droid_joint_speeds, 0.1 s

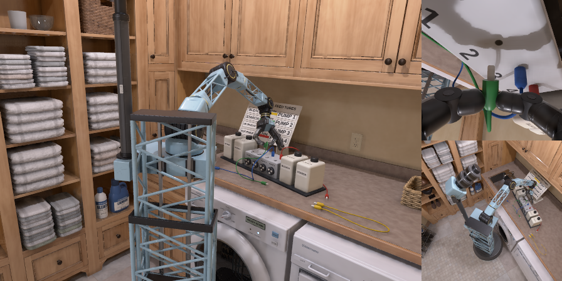R joints 9 64 -28 63 4 88 49, 701 -344 1133, -58 -8 -81, 18 -98 -4, 10, tips 0 -19 157, 30 95 176, 0 14 160, -30 94 176. Torso joints 729. Base. Camera -1171 -322 1669, 95 16 -27, 18 -98 2

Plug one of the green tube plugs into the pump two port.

[0.00, 0.05, -0.02, -0.03, 0.02, -0.01, 0.12, 1.00, 0.000, 0.000, 0.000, 0.000, 0.000, 0.000, 0.000, 0.000, 0.000, 0.000, 0.000, 0.000, 0.001, 0.000, 0.000, 0.00]
